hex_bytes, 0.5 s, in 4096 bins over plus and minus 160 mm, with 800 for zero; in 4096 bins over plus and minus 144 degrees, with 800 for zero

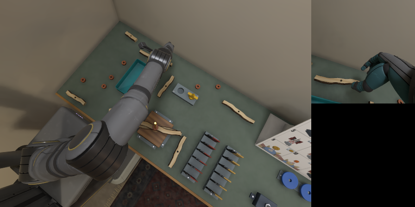R 27 576 375, -29 90 31, 73 0 68, 24, tips 13 14 105, 13 65 105, 5 37 62. Base. Camera 729, 0 97 23, 100 0 0

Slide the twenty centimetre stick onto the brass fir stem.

7D28D4B4B800800800B3D800800800800800800800800800800800800
